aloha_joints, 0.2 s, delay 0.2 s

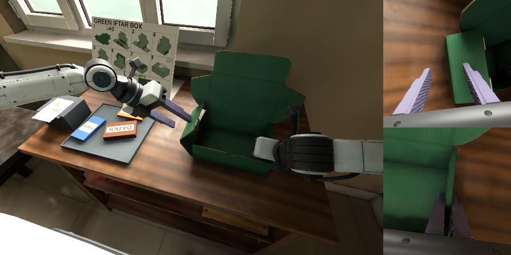R joints 96 33 -115 119 -135 71 -79, 510 -116 36, 60 0 -80, 0 -100 0, 9. L joints 77 66 -85 111 93 -46 48, 512 175 88, 37 -55 -75, 0 -80 59, 62. Torso joints 290. Base. Head 17 47. Camera 145 24 479, 65 20 -73, 29 -96 0
[1.349, 1.146, -1.476, 1.934, 1.629, -0.796, 0.837, 0.48, 1.681, 0.571, -2.011, 2.082, -2.361, 1.233, -1.385, 0.07, 0.290, 0.000, 0.000, 0.000, 0.294, 0.820]

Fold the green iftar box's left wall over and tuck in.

[1.310, 1.056, -1.503, 1.993, 1.388, -0.708, 1.091, 0.43, 1.672, 0.571, -2.015, 2.076, -2.360, 1.223, -1.387, 0.00, 0.290, 0.000, 0.000, 0.000, 0.294, 0.820]
